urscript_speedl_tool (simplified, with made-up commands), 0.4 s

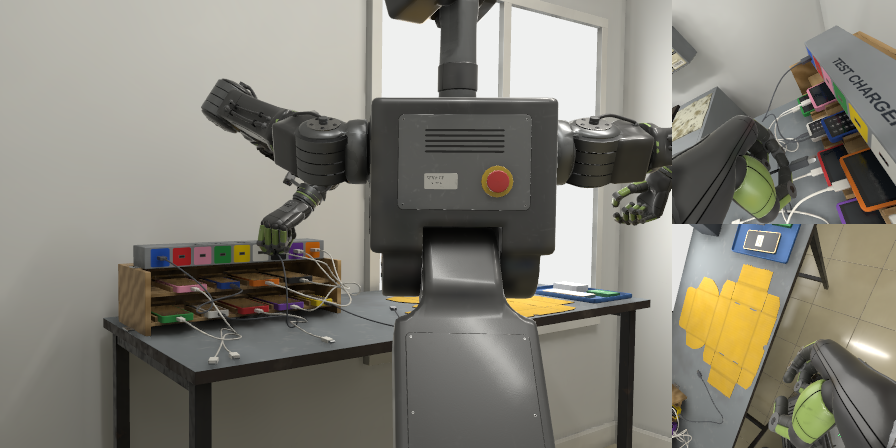R 638 37 1497, -91 42 1, 36 77 53, 8, tips 17 30 107, 18 64 108, 6 44 74, -10 40 66, -21 39 59. L -142 144 1468, -14 98 12, 73 2 68, 0, tips 18 -37 106, 19 -49 108, 7 -45 62, -10 -43 56, -22 -42 51. Base. Camera 303, 0 5 100, 100 -1 0

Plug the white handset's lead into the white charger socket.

right: speedl(in_tool([0.001, 0.002, 0.000, 0.00, 0.00, 0.00]), a=5)
right: rq_move(232)
right: set_thumb([0.000, 0.000, 0.000])
right: set_index([0.000, 0.000, 0.000])
right: set_middle([0.000, 0.000, 0.000])
right: set_ring([0.000, 0.000, 0.000])
right: set_little([0.000, 0.000, 0.000])
left: speedl(in_tool([-0.084, -0.059, 0.025, 0.17, -0.01, -1.09]), a=5)
left: rq_move(254)
left: set_thumb([-0.005, 0.023, 0.020])
left: set_index([-0.005, -0.019, 0.021])
left: set_middle([0.000, -0.002, -0.002])
left: set_ring([0.000, 0.000, 0.000])
left: set_little([-0.001, -0.002, -0.003])
set_base([0.000, 0.000, 0.000])
